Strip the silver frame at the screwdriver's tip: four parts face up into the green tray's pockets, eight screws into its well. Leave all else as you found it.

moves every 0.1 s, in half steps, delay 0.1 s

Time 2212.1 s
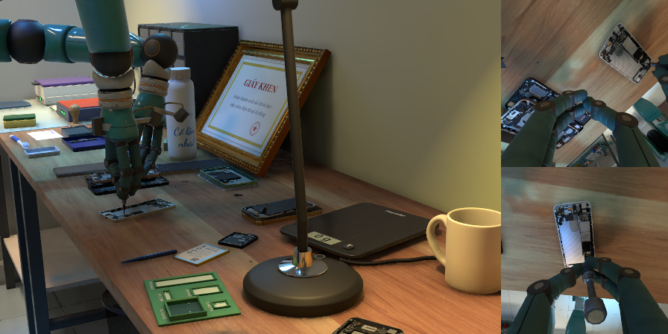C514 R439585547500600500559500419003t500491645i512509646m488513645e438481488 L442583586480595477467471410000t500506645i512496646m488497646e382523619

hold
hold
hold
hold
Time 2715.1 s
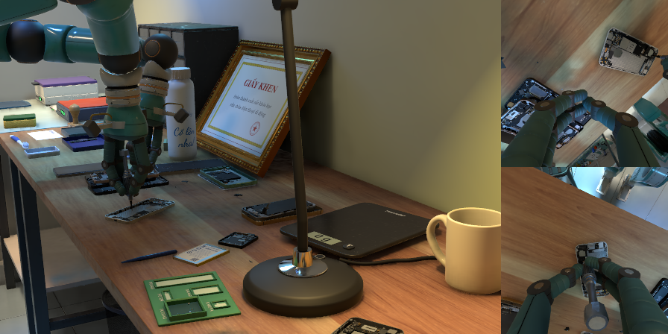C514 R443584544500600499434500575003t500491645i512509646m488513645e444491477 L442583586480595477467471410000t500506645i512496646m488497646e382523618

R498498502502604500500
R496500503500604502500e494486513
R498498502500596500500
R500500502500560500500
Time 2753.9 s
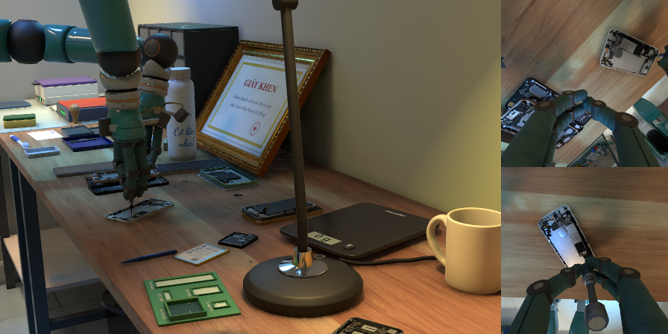C514 R443585545500600500554500416004t500490645i512509646m488513646e438480487 L443583586480595477467471410000t500506645i512496646m488497646e382523619

R500506500
hold
R500504500
hold
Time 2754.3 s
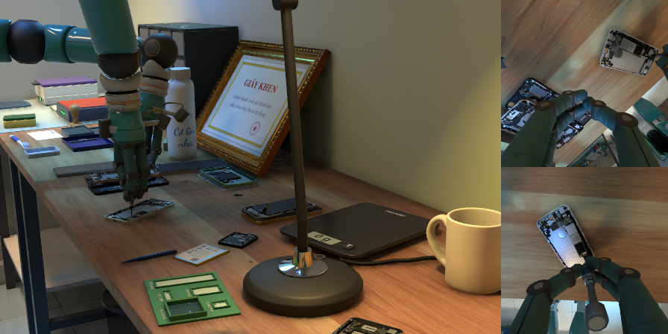C514 R443586545500600500554499416004t500490645i512509646m488513646e438480487 L443583586480595477467471410000t500506645i512496646m488497646e382523619

Rt500515493i500494498
Rt500518492i500492497m500480491
Rt500520490i500491496m500478490
Rt500521489i500490496m500478489
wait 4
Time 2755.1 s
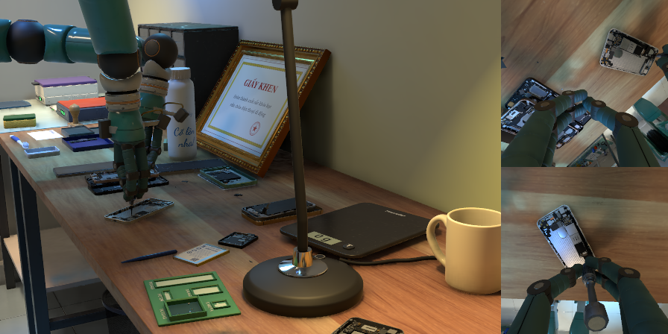C514 R443586545500600500554500416003t500491645i512509646m488513645e438480487 L442583586480595477467471410000t500506645i512496646m488497646e382523619

hold
hold
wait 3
R498504500500472500500e502504500
R498504500500440500500
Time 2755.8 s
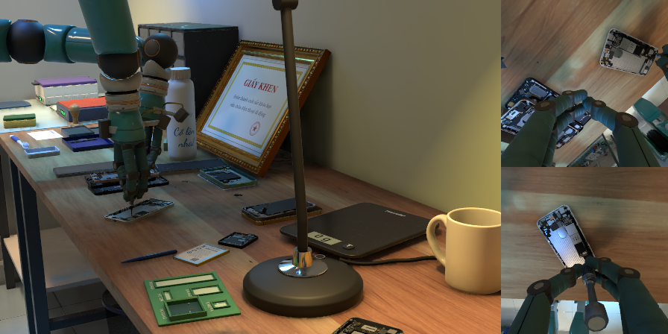C514 R443586545500600500555500417003t500491645i512509646m488513645e438480487 L442583586480595477467471410000t500506645i512496646m488497646e382523619

R498504498498418500500
R496504499498404500500e510518488
R496504499498398500500
R498504498498396500500e508516489
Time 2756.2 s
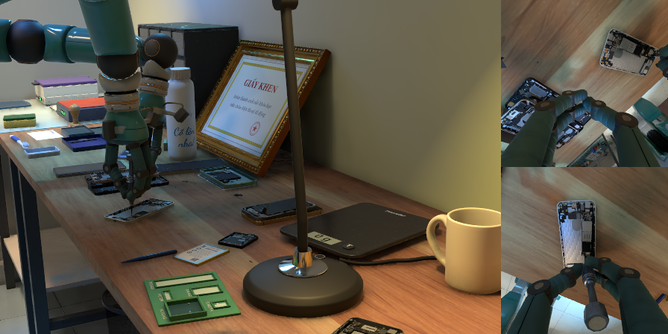C514 R442586545500600500594500465003t500491645i512509646m488513645e440484484 L443583586480595477467471410000t500506645i512496646m488497646e382523619

R497504496500396500500
R497504494498398500500
R499504496498398500500e508514487
R499504496498404500500
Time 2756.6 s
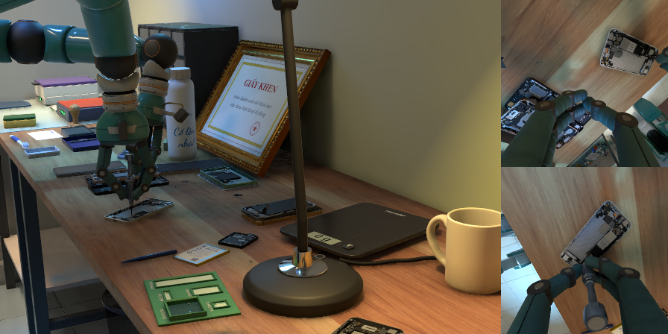C514 R441586545500600500596500529003t500491645i512509646m488513645e442486482 L442583586480595477467471410000t500506645i512496646m488497646e382523619

R499504496500438500500
R500504498500476500500
hold
hold
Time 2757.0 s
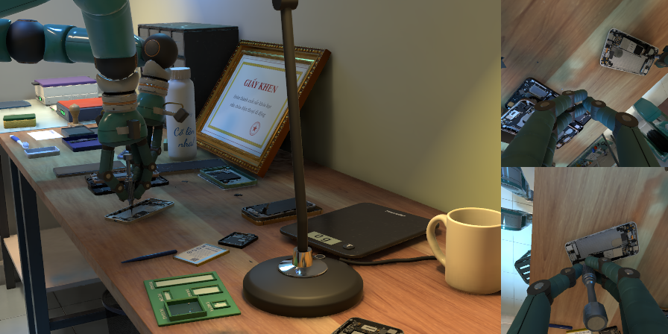C514 R441586544500600500573500569003t500491645i512509646m488513645e443488480 L442583586480595477467471410000t500506645i512496646m488497646e382523619

hold
hold
hold
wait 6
R500504498498470500500
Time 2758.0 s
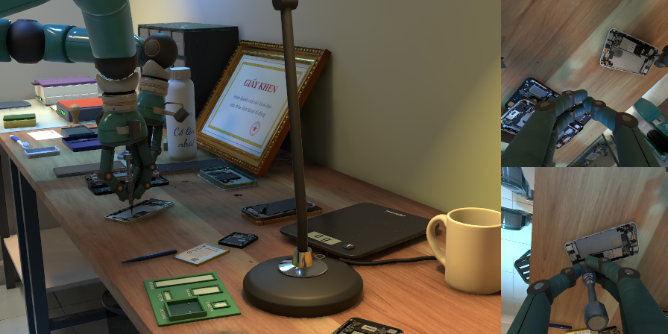C514 R441586544500600500573500569003t500491645i512509646m488513645e443488480 L442583586480595477467471410000t500506645i512496646m488497646e382523619

R499504496498438500500e503506493
R501504496498414502500
R501504496498402500500e505512491
R503504495498396500500
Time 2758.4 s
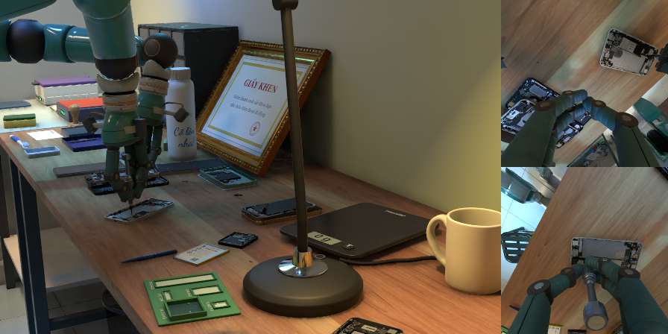C514 R442586544500600500524500597003t500491645i512509646m488513645e443490479 L442583586480595477467471410000t500506645i512496646m488497646e382523619

R503502495498394500500e505512491
R503504495500394500500
R504504497500394500500e503510495
R504504497498396500500
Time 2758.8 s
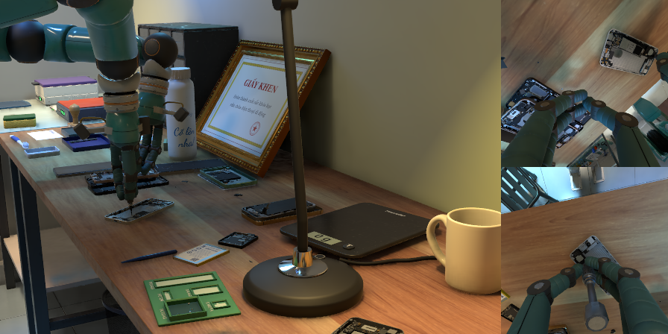C514 R442586543500600500449500586003t500491645i512509646m488513645e444493477 L442583586480595477467471410000t500506645i512496646m488497646e382523619

R504500501498404500500
R502500500500438500500
R500500500500476500500
Rt500518490i500492496m500480490
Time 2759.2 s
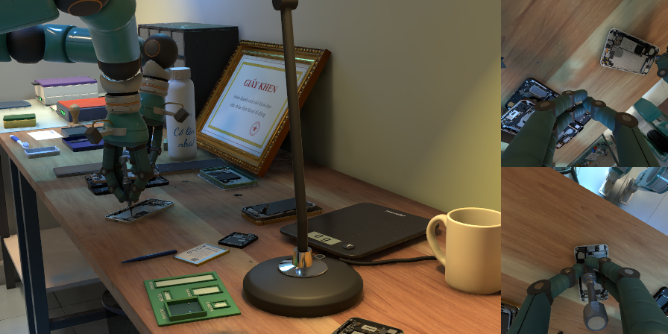C514 R443586543500600500416500554003t500491645i512509646m488513645e445495476 L443583586480595477467471410000t500506645i512496646m488497646e382523619

Rt500514493i500495498m500483492
hold
hold
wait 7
R500496500
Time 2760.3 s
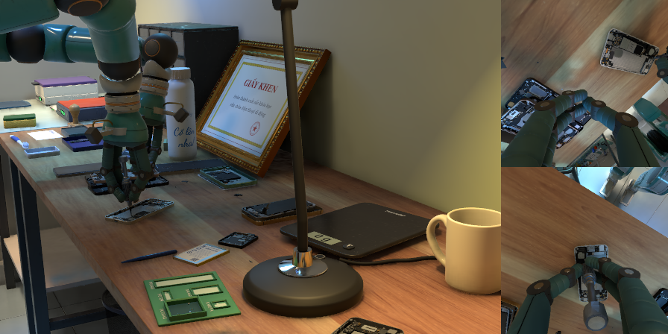C514 R443586543500600500416500554004t500490645i512509646m488513645e445495476 L443583586480595477467471410000t500506645i512496646m488497646e382523619

R500492500
hold
hold
R502500498
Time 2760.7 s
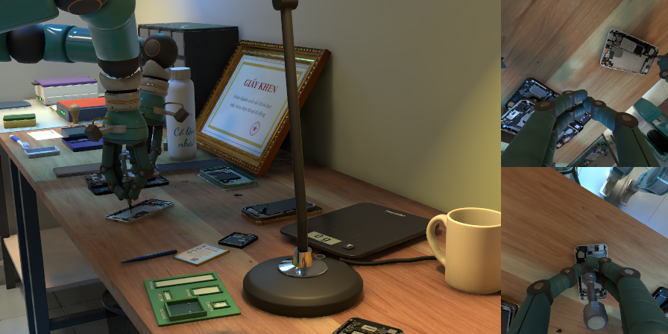C514 R443585543500600500416500554004t500490645i512509646m488513645e445494476 L443583586480595477467471410000t500506645i512496646m488497646e382523619

hold
R502502498
hold
R500504500
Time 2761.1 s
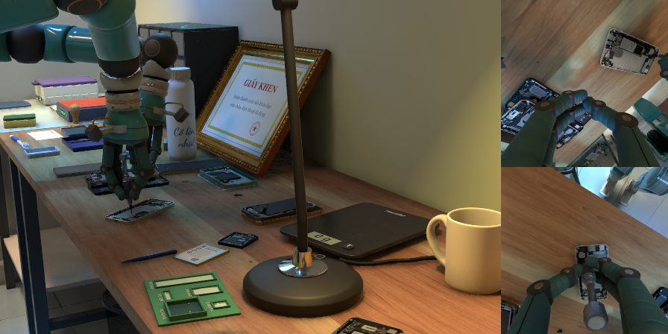C514 R443585543500600500416500554004t500490645i512509646m488513645e445494475 L443583586480595477467471410000t500506645i512496646m488497646e382523619

R500504500
R500504500
R500504500
Rt500516492i500494497m500482492
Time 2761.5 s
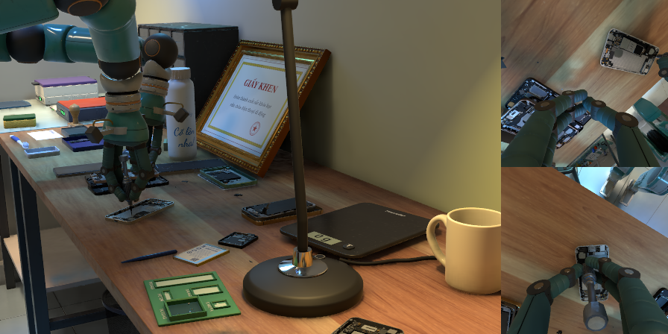C514 R443586543500600500416500554004t500490645i512509646m488513645e445495476 L442583586480595477467471410000t500506645i512496646m488497646e382523619

Rt500518491i500492496m500480491
Rt500520490i500490496m500479490
Rt500521489m500478490
Ri500490496
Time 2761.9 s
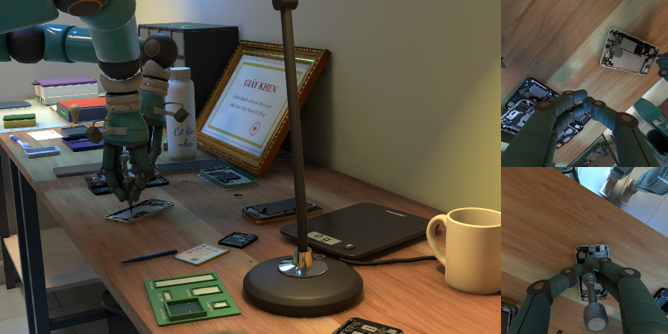C514 R443586543500600500416500554003t500491645i512509646m488513645e445495476 L442583586480595477467471410000t500506645i512496646m488497646e382523619

hold
hold
hold
hold
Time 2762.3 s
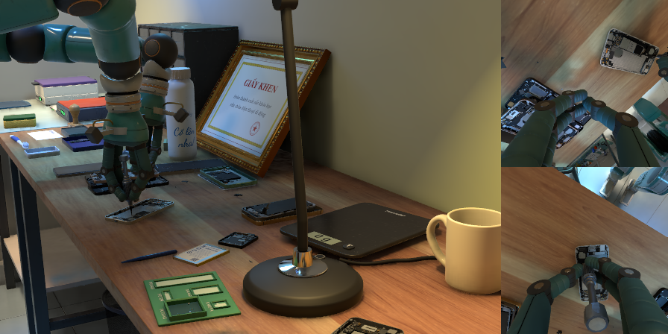C514 R443586543500600500416500554003t500491645i512509646m488513645e445495476 L442583586480595477467471410000t500506645i512496646m488497646e382523619

hold
hold
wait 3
R500498500
R500494500e496490503
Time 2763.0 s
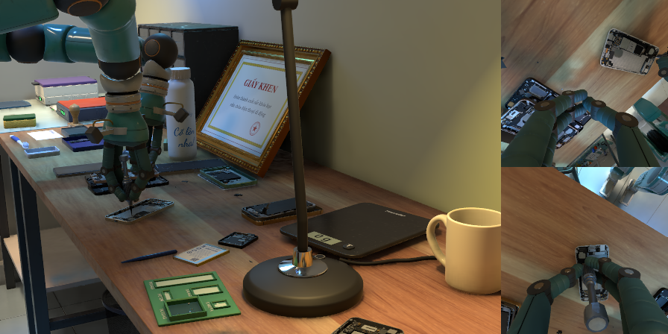C514 R443586543500600500416500554003t500491645i512509646m488513645e445495476 L442583586480595477467471410000t500506645i512496646m488497646e382523619

Rt500518491i500492497m500480491
Rt500514493i500495498m500483492
R500498502
R500504500
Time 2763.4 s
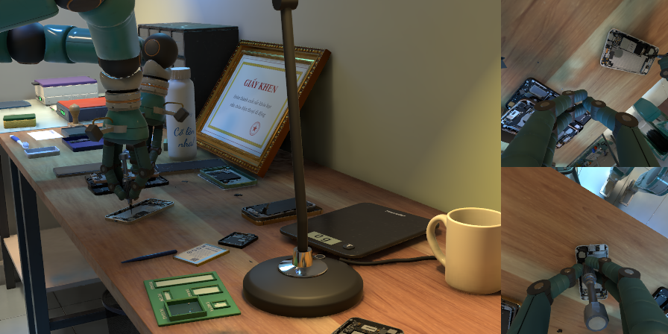C514 R443585543500600500416500554004t500490645i512509646m488513645e445493476 L443583586480595477467471410000t500506645i512496646m488497646e382523619

R500506500
hold
R500504500
hold
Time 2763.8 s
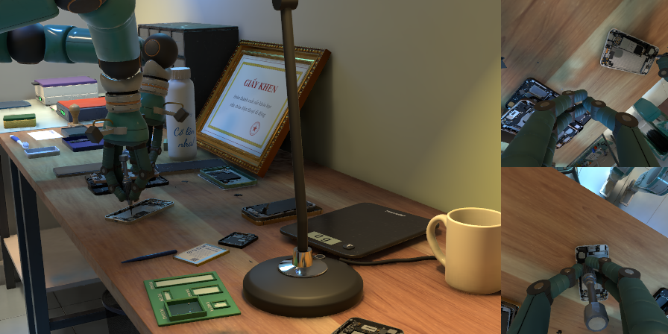C514 R443586543500600500416500554004t500490645i512509646m488513645e445494476 L443583586480595477467471410000t500506645i512496646m488497646e382523619

Rt500515492i500494497m500482492
R502504500t500518491i500492497m500480491
Rt500520489i500490496m500479490
R500504500t500521489m500478490
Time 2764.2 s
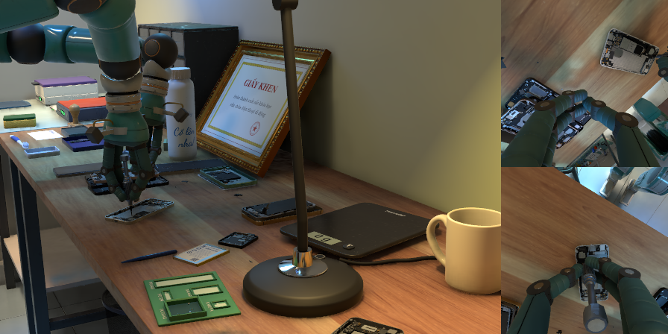C514 R443586543500600500416500554003t500491645i512509646m488513645e445494476 L442583586480595477467471410000t500506645i512496646m488497646e382523619

hold
Ri500490496
hold
hold
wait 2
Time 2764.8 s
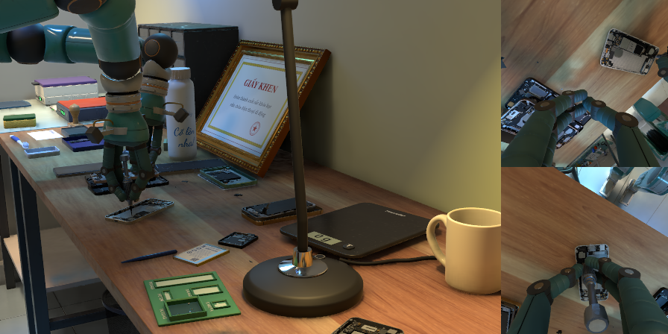C514 R443586543500600500416500554003t500491645i512509646m488513645e445494476 L442583586480595477467471410000t500506645i512496646m488497646e382523619

hold
hold
hold
R500504500500496500500
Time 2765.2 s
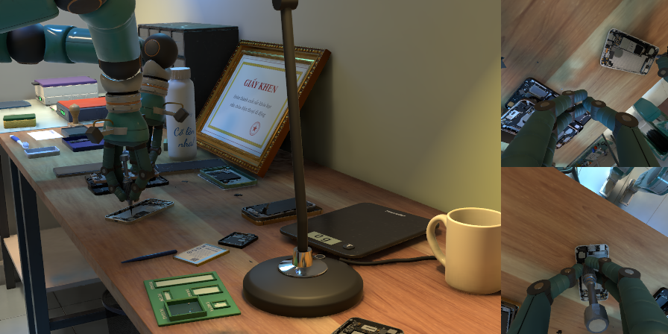C514 R443586543500600500416500554003t500491645i512509646m488513645e445494476 L442583586480595477467471410000t500506645i512496646m488497646e382523619

R502504500500476500500
R502504500500452500500
R504504499500430500500e502508502
R504504501498418500500
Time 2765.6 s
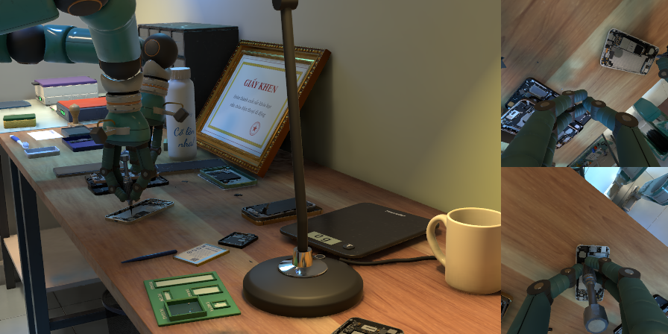C514 R443586543500600500405500532003t500491645i512509646m488513645e445495475 L442583586480595477467471410000t500506645i512496646m488497646e382523619

R502504502498414500500
R502504502500414500500e502508500
R502504502500414500500
R500504502500414500500
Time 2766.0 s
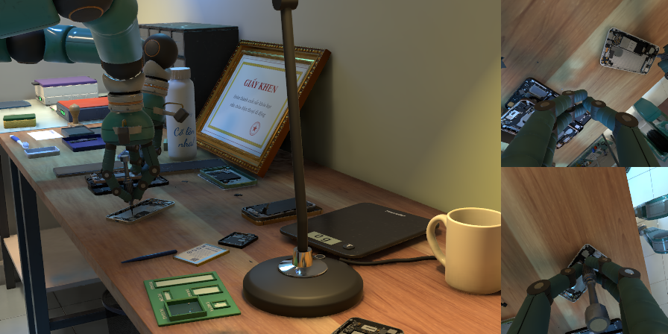C514 R444586544500600500404500471003t500491645i512509646m488513645e445497475 L442583586480595477467471410000t500506645i512496646m488497646e382523619

R500504502500414500500
R500504502500414500500e501504504
R500504502500414500500
R499500504500420498500
